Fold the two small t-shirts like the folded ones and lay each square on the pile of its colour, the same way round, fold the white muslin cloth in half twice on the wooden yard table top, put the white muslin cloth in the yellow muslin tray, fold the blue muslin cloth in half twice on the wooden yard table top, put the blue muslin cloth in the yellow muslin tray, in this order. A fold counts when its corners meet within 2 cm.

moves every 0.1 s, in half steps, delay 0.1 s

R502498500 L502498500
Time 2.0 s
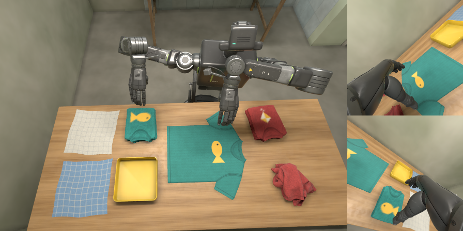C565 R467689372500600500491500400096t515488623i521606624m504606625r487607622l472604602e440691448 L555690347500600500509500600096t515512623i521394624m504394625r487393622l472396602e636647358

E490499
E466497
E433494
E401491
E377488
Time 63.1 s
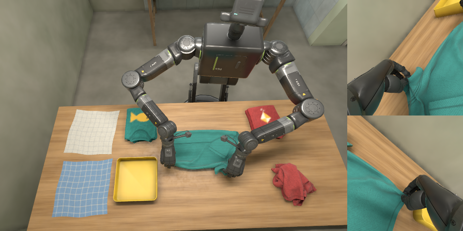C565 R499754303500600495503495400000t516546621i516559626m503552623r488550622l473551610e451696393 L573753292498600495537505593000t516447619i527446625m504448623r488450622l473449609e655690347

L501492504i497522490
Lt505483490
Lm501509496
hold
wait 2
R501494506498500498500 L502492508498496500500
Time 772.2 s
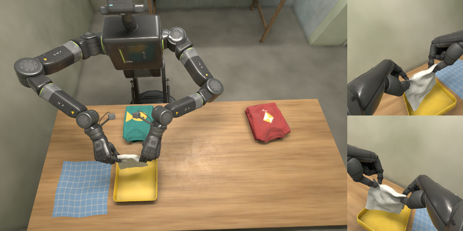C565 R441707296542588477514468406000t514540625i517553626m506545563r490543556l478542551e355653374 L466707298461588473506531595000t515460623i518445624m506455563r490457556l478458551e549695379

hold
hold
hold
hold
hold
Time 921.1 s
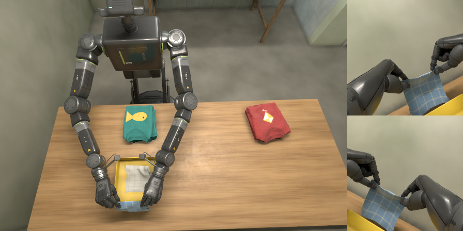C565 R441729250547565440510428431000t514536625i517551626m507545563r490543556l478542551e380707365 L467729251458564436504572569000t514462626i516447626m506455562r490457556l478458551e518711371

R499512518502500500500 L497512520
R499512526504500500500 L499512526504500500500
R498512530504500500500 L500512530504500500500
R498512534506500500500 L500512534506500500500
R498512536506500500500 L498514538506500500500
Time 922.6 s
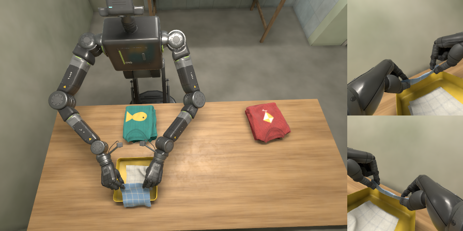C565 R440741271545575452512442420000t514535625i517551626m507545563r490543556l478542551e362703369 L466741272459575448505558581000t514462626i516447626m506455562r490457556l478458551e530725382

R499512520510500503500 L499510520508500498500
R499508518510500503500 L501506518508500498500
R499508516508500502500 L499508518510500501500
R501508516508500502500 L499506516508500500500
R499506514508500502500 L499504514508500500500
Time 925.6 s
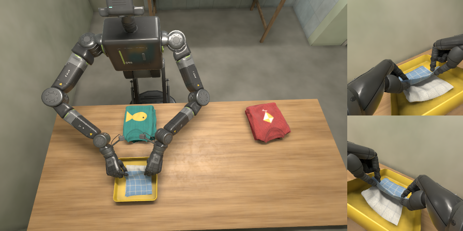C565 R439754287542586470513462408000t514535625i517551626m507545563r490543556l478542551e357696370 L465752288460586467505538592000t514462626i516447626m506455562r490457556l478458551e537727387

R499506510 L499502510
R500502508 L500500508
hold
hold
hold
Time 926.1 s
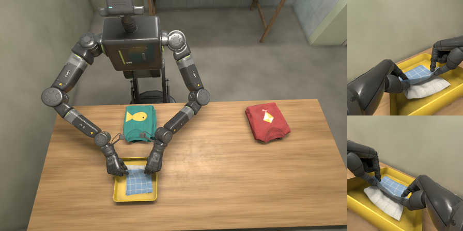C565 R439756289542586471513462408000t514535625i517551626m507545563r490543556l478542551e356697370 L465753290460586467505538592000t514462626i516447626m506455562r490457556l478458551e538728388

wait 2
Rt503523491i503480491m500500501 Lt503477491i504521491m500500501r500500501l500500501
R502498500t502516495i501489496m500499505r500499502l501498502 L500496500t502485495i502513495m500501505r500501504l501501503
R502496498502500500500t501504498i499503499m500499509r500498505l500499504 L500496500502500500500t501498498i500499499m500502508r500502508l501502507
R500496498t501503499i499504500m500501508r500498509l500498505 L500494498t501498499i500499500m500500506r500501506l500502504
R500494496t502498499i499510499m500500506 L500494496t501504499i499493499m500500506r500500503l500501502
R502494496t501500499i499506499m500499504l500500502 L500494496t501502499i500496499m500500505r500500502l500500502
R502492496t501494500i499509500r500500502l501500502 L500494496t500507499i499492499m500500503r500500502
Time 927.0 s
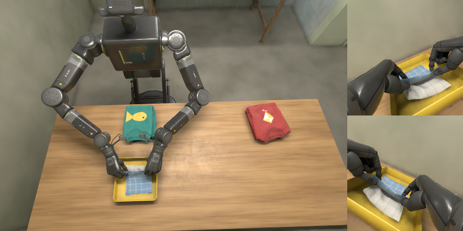C565 R439755288542586471513463408000t515537624i516556625m507545572r490540564l478539556e357696370 L465752289460586468505537593000t515462625i516445626m506456571r490459563l478461556e538727387

R502494496502500500500t500496500i500503501 L500492496502500498500t500503500i500497500m500500501
R502494496t500492500i500507500l501500502 L498494496t500507501i499493501r500501501l500500501
R502494496t500496500i500502500 L498494496i499496501r500501501
Rt500494500i499505500 Lt500507500i499493500
R500496500l500500501 Ll501500501
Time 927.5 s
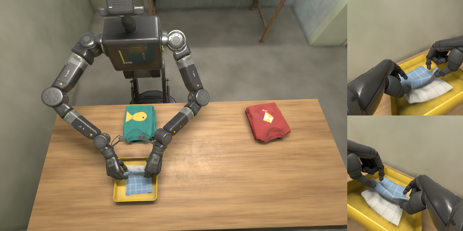C565 R439754286542587472513464408011t515529624i516565625m507543575r490540566l479539559e358695369 L465751288461587469505536593009t515470625i515436626m506456574r490460565l478461559e537726385

Li500497500
Rt500499500i500501500
hold
L500496500
hold
hold
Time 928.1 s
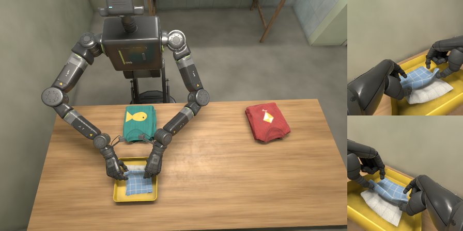C565 R439754286542587472513464408016t515525624i515568625m507543575r490540566l478539559e358694369 L465751288461587469505536593015t515475624i515432626m506457574r490460566l479461560e537726385

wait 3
R500498506 L502496504
R498496508502500500500 L502496506502500500500
R497496510504500500500 L503496510504500500500
R497494510t500499500i500501500 L503494512504500500500t500501500i500499500
R495494512504500502500 L503494514504500500500
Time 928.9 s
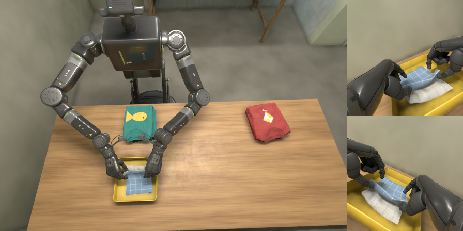C565 R439754287542587474513465407016t515525624i515568625m507543575r490540566l478539559e358694369 L465751288461587470505535594015t515475624i515432626m506457574r490460566l479461560e537725385

R493494516506500502500i500501500 L503494516506500500500
R493492520508498500500i500501500 L507496518506500500500i500499500
R491492520508500500500t500499500i500501500 L507494520508502500500t500501500i500499500e516488499
R491488520508500500500 L507494522508500498500e516486499
R493486520508500502500t500498500i500501500 L507492520508500498500t500502500i499499500e512490501
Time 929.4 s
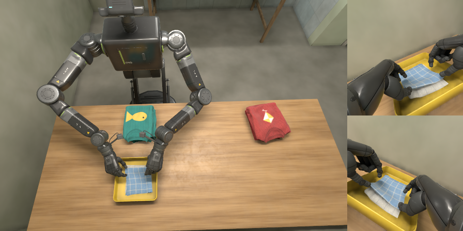C565 R437753291541589478514471405017t515524624i515569625m507543575r490540566l478539559e355689369 L466750293461588475506529595017t515476624i515431626m506457574r490460566l479461560e540724386

R493484518t500499500 L507490516
R493482512t500499500i499502500 L505486510i500498500
R493480510 L506484508
R496476508t500499500i500501500 L504478508t500501500
R498476506e498476500 L504476506
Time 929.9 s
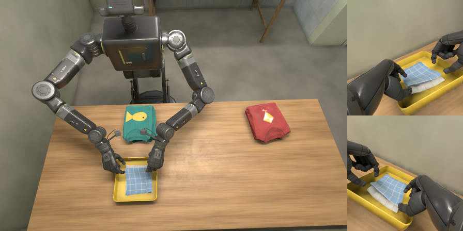C565 R435749295540590481514474405019t515523624i515571625m507543575r490540566l478539559e353684370 L468748296461590478506526596020t515477624i515429626m506457574r490460566l479461560e543722387

R498474504 L504476504
R500474504 L502478504
R500478504i500501500 L500478504
R498480504 L502480504
R498482502 L502482502
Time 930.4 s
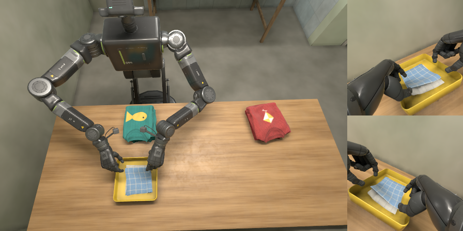C565 R435743296540590482514474404020t515522624i515572625m507543575r490540566l478539559e352679371 L468742297461590478506526596021t514478624i515428626m506457574r490460566l479461560e544721386

R500484502 L500484502
R502486502 L500486502
hold
hold
L500498502
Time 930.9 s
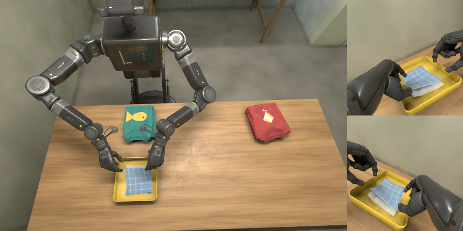C565 R435740296540590482514474404021t515522624i515572625m507543575r490540566l478539559e351677371 L469739297461590478506526596021t514478624i515428626m506457574r490460566l479461560e545719385

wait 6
R498488504t501498500i500502500 L502488506t501502500i500498500
R494474508t501496500i500503500 L506476508498500500500t501503500
R489464511498500500500t500496500i500503500 L509464511t501504500i500496500
R487458513496500500500e487472511 L509460515498500500500t500502500i500498500
R485452515496500500500t500495500i500505500 L513454519496500500500t500506500i500494500
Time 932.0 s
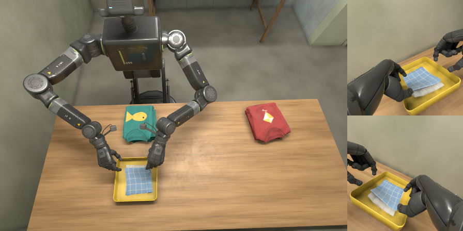C565 R433736297540590481514473405025t515519624i515575625m507543575r490540566l478539559e349674372 L470735298461589477506527596024t515481624i515426626m506457574r490460566l479461560e546718386

R481444519496500500500t500497500i500502500 L517448523496500500500t500502500i500498500
R475442527496500502500t500493500i500507500 L522444529496500498500t500507500i500493500e530476508
R470438534494500502500t500498500i500502500 L526442535494500498500t500502500i500498500e535474512
R466440542492500502500t500493500i500507500 L532444544492498498500t500507500i500494500e541478520
R463444548492500502500t500498500i500502500 L537446552492498498500t500502500i500498500
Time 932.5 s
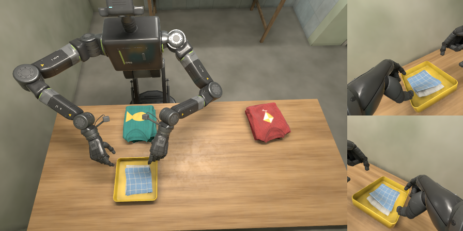C565 R428722302540589477514469406035t515513624i515581625m507543575r490540566l478539559e342666379 L475722304462589474506531595034t515487624i515419626m506457574r490460566l479461560e553713388

R459448554492502502500t500493500i500507500 L543448558490500497500t500507500i500493500
R457450560490502501500t500498500i500502500 L547450563490500497500t500502500i500498500
R457458562490500501500t500493500i500506500 L546458567490500497500t500507500i500494500
R461466560490500501500t500497500i500502500e452506564 L546466567492500498500t500503500i500498500
R463472556490500501500t500493500i500507500e456506564 L545472561492500500500t500508500i500493500
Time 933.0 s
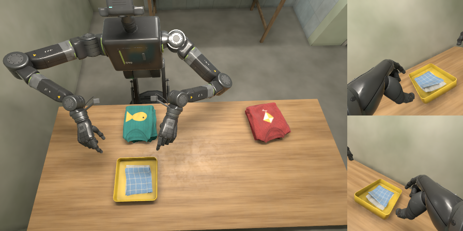C565 R417709316538587469513461409044t515507624i515587626m507543575r490540566l478539559e328664395 L486709319465587465505539592043t515493624i515413626m506457574r490460566l479461560e566708398

R467478552492500502500t500497500i500502500 L539478554492500500500t500503500i500497500
R471488547494500502500t500493500i500507500 L533486548494500498500t500507500i500492499
R476490539494500500500t500497500i500503500 L528490542494498498500t500503500i500497500
R480492531496500500500t500493500i500507500 L524492533t500508500i500492500
R485494525496500500500t500490499i500510498 L519494527496500500500t500510499i500490499
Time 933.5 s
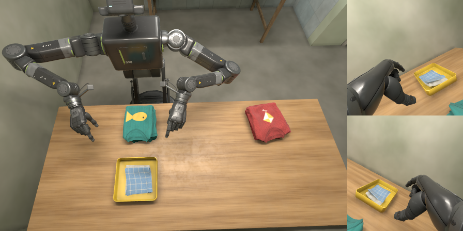C565 R408704329537584462513454412057t515498624i515596626m507543575r490540566l478539559e319668410 L496704333466585459505546589057t515502624i515404625m506457574r490460566l479461560e577703413

R491498514 L511496515
L504498506
R500500500 L500500500
Lt500501500
hold
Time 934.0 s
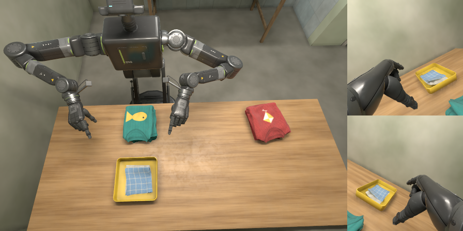C565 R406704332537584460513453413071t515488623i515606624m507543575r490540566l478539559e317670414 L498703337466584457505547588071t515512623i515396624m506457574r490460566l479461560e580700418

hold
R500498500 L502500500
hold
R500500498
hold
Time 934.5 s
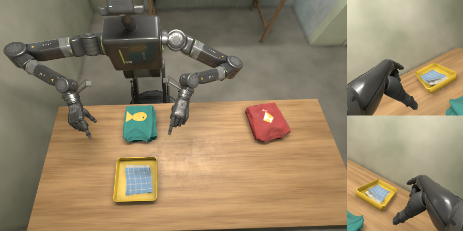C565 R406704332537584460513453413072t515488623i515606624m507543575r490540566l478539559e317670414 L499704336466584457505547588071t515512623i515396624m506457574r490460566l479461560e580700419

hold
hold
hold
hold
hold
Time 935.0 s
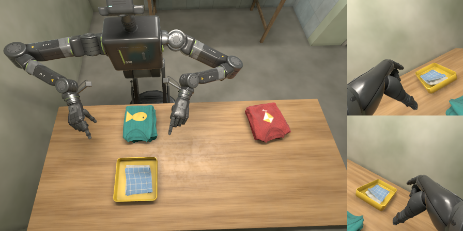C565 R406704332537584460513453413072t515488623i515606624m507543575r490540566l478539559e317670414 L499704336466584457505547588071t515512623i515396624m506457574r490460566l479461560e580700419

hold
hold
hold
hold
hold
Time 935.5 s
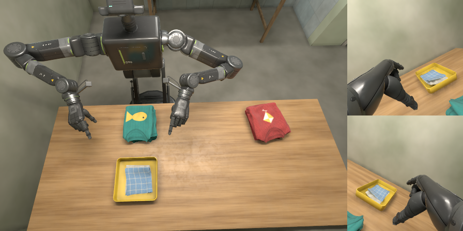C565 R406704332537584460513453413072t515488623i515606624m507543575r490540566l478539559e317670414 L499704336466584457505547588071t515512623i515396624m506457574r490460566l479461560e580700419

done
